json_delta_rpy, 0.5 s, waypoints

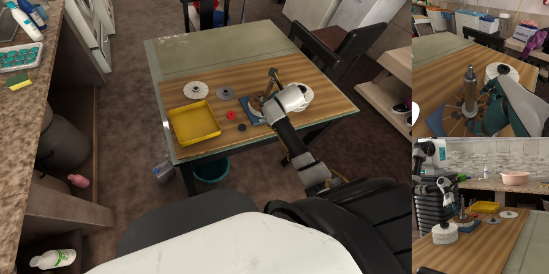R 493 -467 97, 47 16 -87, 33 -94 0, 41, tips 15 8 124, 15 85 126, 7 43 74, -10 40 66, -21 39 60. Base. Camera 67 -26 670, 49 -16 -86, -31 -95 0

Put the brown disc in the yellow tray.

{"arm": {"position": {"x": 16.7, "y": 7.2, "z": -20.1}, "rotation": {"roll": 0.0, "pitch": 0.0, "yaw": 0.1}, "thumb": {"thumb_x": 0.0, "thumb_y": -0.7, "thumb_z": -0.1}, "index": {"index_x": 0.0, "index_y": 0.2, "index_z": 0.0}, "middle": {"middle_x": 0.0, "middle_y": 0.0, "middle_z": 0.1}, "ring": {"ring_x": -0.1, "ring_y": 0.0, "ring_z": -0.5}, "little": {"little_x": 0.2, "little_y": -0.1, "little_z": 0.1}}}
